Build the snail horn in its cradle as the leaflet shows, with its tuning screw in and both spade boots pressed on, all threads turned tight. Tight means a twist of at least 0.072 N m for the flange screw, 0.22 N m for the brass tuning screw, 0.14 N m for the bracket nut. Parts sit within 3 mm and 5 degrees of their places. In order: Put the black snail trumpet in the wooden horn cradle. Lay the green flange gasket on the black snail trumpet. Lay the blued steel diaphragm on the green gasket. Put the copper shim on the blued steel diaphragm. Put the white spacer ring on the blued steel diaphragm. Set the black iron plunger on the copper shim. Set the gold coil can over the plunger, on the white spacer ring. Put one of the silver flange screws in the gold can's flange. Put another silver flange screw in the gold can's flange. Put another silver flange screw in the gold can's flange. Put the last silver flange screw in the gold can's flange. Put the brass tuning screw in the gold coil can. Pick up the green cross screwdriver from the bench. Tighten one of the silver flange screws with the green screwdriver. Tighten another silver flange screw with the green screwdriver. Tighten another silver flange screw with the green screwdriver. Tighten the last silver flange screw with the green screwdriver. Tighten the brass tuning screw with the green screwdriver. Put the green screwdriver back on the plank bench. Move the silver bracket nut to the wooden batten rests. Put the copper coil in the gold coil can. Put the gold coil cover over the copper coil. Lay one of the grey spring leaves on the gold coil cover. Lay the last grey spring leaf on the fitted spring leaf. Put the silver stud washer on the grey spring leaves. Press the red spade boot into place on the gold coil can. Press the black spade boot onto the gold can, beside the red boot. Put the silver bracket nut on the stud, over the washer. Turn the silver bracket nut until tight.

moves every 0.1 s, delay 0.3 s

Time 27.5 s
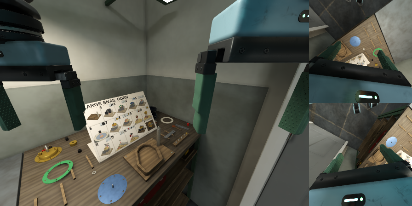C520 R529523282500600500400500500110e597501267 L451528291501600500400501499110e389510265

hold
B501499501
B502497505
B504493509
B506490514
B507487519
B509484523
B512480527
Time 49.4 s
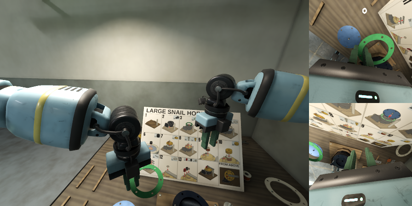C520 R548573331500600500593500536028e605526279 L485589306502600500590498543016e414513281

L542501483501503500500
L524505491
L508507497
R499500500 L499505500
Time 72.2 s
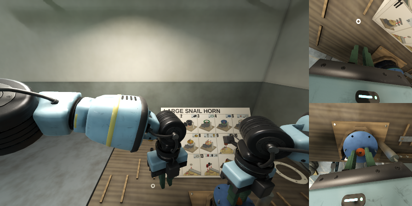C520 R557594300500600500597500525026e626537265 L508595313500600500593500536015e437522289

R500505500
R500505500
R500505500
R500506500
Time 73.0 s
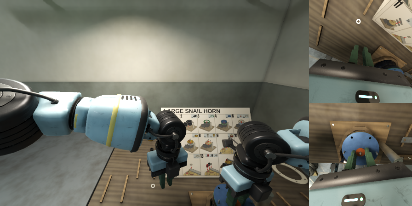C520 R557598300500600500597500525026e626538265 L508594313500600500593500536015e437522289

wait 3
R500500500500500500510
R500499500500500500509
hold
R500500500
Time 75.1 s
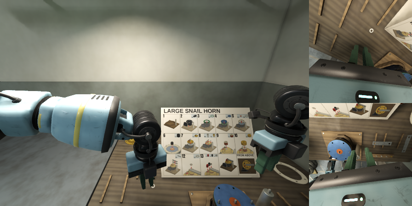C520 R584578313499600499597501525027e632536255 L493594312500600500593500536015e422520287

R558511528501500499500
R556517526
R554522526
R550531524
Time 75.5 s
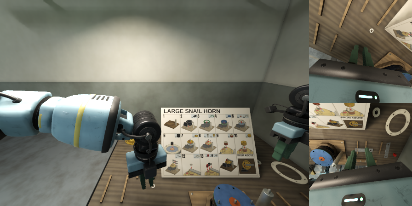C520 R613580326499600499597501525027e634539253 L493595312500600500593500536015e423521287

R544540522
R533545516e492512514
R521546511
R510538506 L500500500
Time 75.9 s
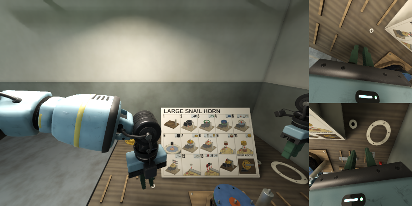C520 R632590335499600499597501525027e632542257 L493595312500600500593500536015e423521287

R503527503
R501514502501501500500
hold
hold
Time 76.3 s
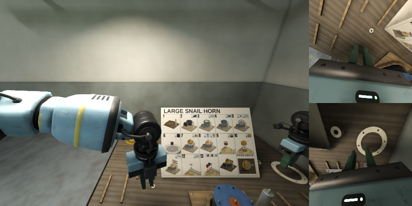C520 R640607338500600500597500525027e630548262 L493595312500600500593500536015e423521287

hold
R496512499500503500500
R493523498500505500500
R495521499499504500500
R498513500
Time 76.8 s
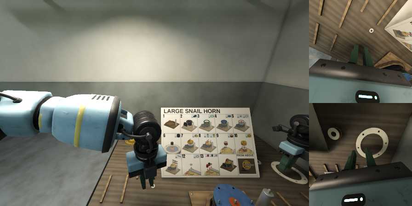C520 R640610339500600501597500524027e630549263 L493595312500600500593500536015e423521287

R500507500
R500504500
hold
hold
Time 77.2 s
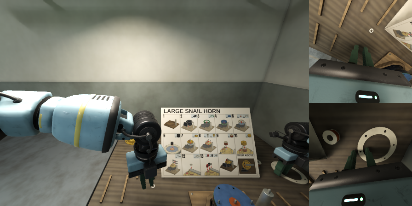C520 R638618338500600500598500519027e630552263 L493595312500600500593500536015e423521287

R500501500500500500483
hold
hold
hold
hold
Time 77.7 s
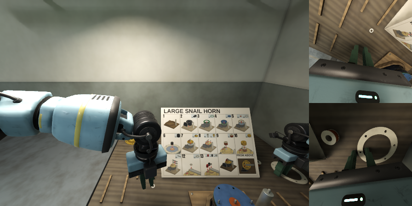C520 R639618338500600500598500519019e630553263 L493595312500600500593500536015e423521287

R499501500500500500493
hold
hold
hold
R500489500
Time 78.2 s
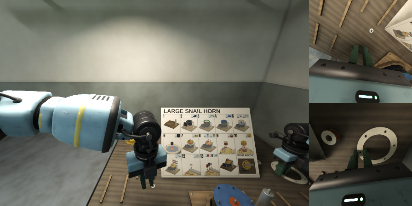C520 R638618338500600500598500519016e630553263 L493595312500600500593500536015e423521287

R499476500
R495458500500501500500
R489446501500502500500
R479442501500503500500e497476499
R469446500500503500500e496477501
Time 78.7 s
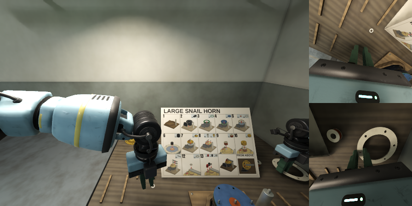C520 R638609338500600500598500519016e630549262 L493595312500600500593500536015e423521287

R460452499500503500500e495479501
R453459496499503500500e494483502
R448467493499502500500e494485502
R443473490500502500500e494486503
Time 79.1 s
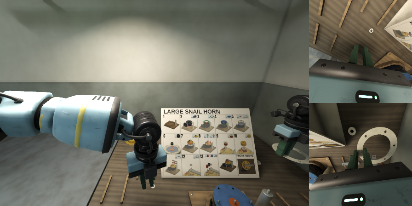C520 R627588339500600501599500515016e629542262 L493595312500600500593500536015e423521287

R441480486500503501500e494489504
R441485483500503501500e494489503
R441491479499503501500
R441495476
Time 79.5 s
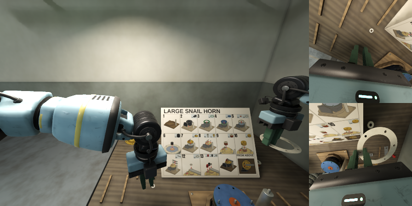C520 R604574335501600501599499511016e627535263 L493595312500600500593500536015e423521287

R441501472499502501500
R443504470500503500500
R446509467500503500500
R449514464499503501500e491494507
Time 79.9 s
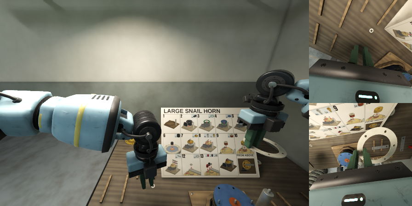C520 R579570325500600500600500507016e624531264 L493594312500600500593500536015e423521287

R453524463499503501500e491496508
R460531465
R472537474500502501500
R485540484499502501500
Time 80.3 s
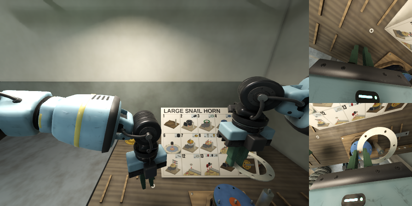C520 R556574310501600500600499502016e620528267 L493594312500600500593500536015e423521287

R494529493
R498516498
hold
hold
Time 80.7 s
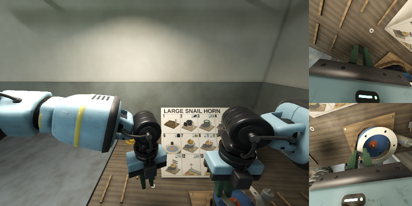C520 R546590300501600500600499500016e617531272 L493595312500600500593500536015e423521287

R500500500
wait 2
R501501500501500500500
hold
R500503500
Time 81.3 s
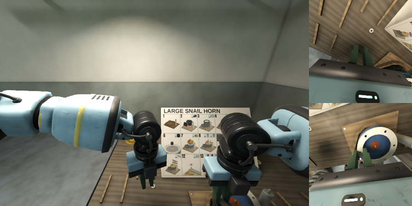C520 R546592300500600500600500500016e617533272 L493594312500600500593500536015e423521287

R500505500
R500506500
R500505500500500501500
R500505500
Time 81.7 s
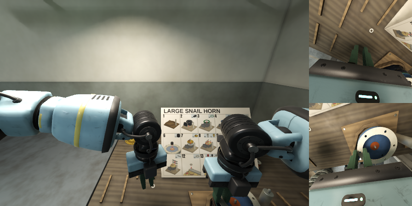C520 R546593300500600500600500500016e618534272 L493594312500600500593500536015e423521287

R500506500
R500506500
R500505501
R500505501
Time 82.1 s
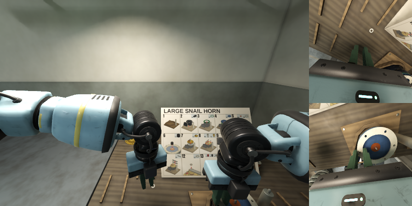C520 R546596300499600500600501500016e618535272 L493594312500600500593500536015e423521287

R500504500
R500500500
hold
hold
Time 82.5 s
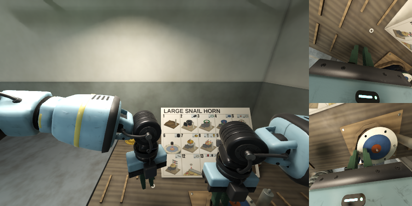C520 R546598300500600501600500500016e618536273 L493594312500600500593500536015e423521287

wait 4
R500500500500500500510
R500499500500500500506
hold
R500500500
hold
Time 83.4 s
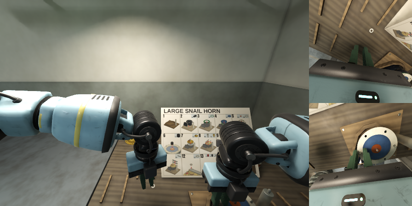C520 R546598300500600500600501500023e618536273 L493594312500600500593500536015e423521287

hold
R500492500 L500488500
R500482501 L500477500
R500467507 L500475500
R500457516 L500481500
R501456528 L499490501
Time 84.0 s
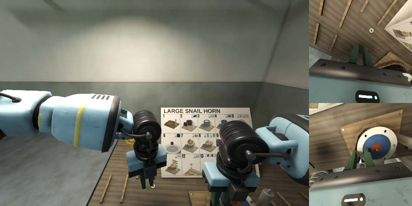C520 R546596300499600500600501500022e618536272 L493593312500600500593500536015e422520287

R501462537e484483507
R501468543
R501471547
R502474550
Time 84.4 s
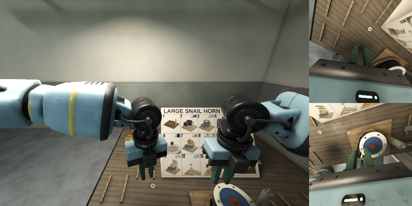C520 R546580307499600501600501500022e615530273 L493585312500600500593500536015e422517285

R502477550
R502480548
R501484543
R501489532
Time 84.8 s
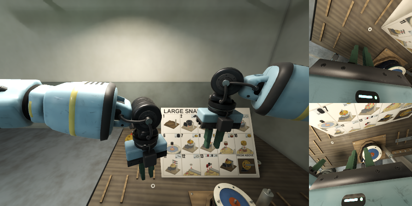C520 R547567327499600500600501500022e605525279 L493585312500600500593500536015e422517285

R501493522501500499500
R501496511
hold
hold
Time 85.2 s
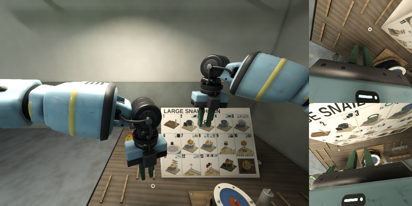C520 R547559345499600500600501500022e592523285 L493585312500600500593500536015e422517285

hold
B500500497
B500500488
B500500474
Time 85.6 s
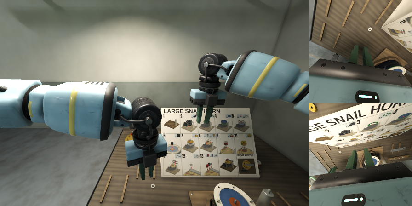C520 R547558348500600500600500500022e589523286 L493585312500600500593500536015e422517285

B500500460
B500500449
B500500440
B499500432
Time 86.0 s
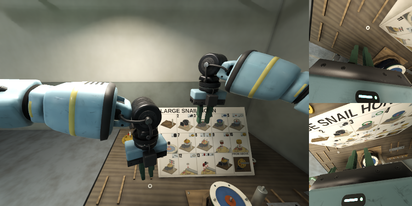C520 R547558348500600501600500500022e589523286 L493585312500600500593500536015e422517285

R500500500 B499500428
B500500426
B500500426
L500500500 B500500429
